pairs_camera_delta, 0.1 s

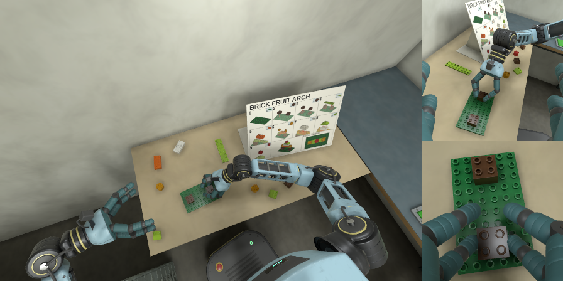R -15 209 878, -58 52 63, -30 -85 43, 20, tips 19 -18 131, 19 18 131, -19 21 132, -19 -21 132. L -201 186 577, 80 -37 47, 59 60 -53, 112, tips 19 66 131, 19 -66 131, -19 -66 131, -19 66 131. Base. Camera 1708, -3 -45 -89

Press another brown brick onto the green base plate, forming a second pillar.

R: position x=+0 y=+1 z=+4 rotation rx=-0.1 ry=-1.1 rz=-2.3 index index_x=+0 index_y=+0 index_z=+0 middle middle_x=+0 middle_y=-23 middle_z=-9 ring ring_x=+0 ring_y=+24 ring_z=-9 | L: position x=+0 y=+0 z=+0 rotation rx=+0.0 ry=-0.1 rz=+0.0
